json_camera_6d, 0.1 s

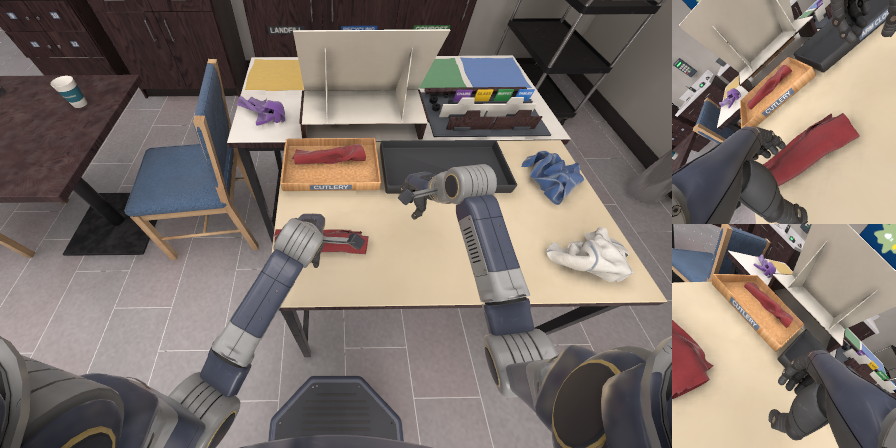R 193 -44 750, 0 56 83, -25 -80 54, 36, tips 15 22 124, 21 72 125, 4 72 126, -12 73 122, -28 75 109. L -47 53 735, 0 56 83, -2 83 -56, 85, tips 15 3 124, 21 -97 125, 4 -96 125, -12 -97 122, -28 -98 106. Base. Head 0 56. Camera 707, 0 -56 -83
{"right": {"position": [0.193, -0.044, 0.750], "rotation": [-0.967, 0.209, -0.145, -0.254, -0.803, 0.539], "gripper": 0.036, "thumb": [0.015, 0.022, 0.124], "index": [0.021, 0.072, 0.125], "middle": [0.004, 0.072, 0.126], "ring": [-0.012, 0.073, 0.122], "little": [-0.028, 0.075, 0.109]}, "left": {"position": [-0.047, 0.053, 0.735], "rotation": [1.000, 0.021, -0.009, -0.023, 0.831, -0.555], "gripper": 0.085, "thumb": [0.015, 0.003, 0.124], "index": [0.021, -0.097, 0.125], "middle": [0.004, -0.096, 0.125], "ring": [-0.012, -0.097, 0.122], "little": [-0.028, -0.098, 0.106]}, "base": [0.000, 0.000, 0.000], "head": [0.000, 0.979]}

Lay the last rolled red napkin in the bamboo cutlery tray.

{"right": {"position": [0.193, -0.044, 0.750], "rotation": [-0.967, 0.209, -0.145, -0.254, -0.803, 0.539], "gripper": 0.035, "thumb": [0.015, 0.022, 0.124], "index": [0.021, 0.072, 0.125], "middle": [0.004, 0.072, 0.126], "ring": [-0.012, 0.072, 0.122], "little": [-0.028, 0.074, 0.109]}, "left": {"position": [-0.036, 0.066, 0.738], "rotation": [1.000, 0.021, -0.010, -0.023, 0.830, -0.557], "gripper": 0.085, "thumb": [0.015, 0.003, 0.124], "index": [0.021, -0.097, 0.125], "middle": [0.004, -0.096, 0.125], "ring": [-0.012, -0.097, 0.122], "little": [-0.028, -0.097, 0.106]}, "base": [0.000, 0.000, 0.000], "head": [-0.001, 0.979]}
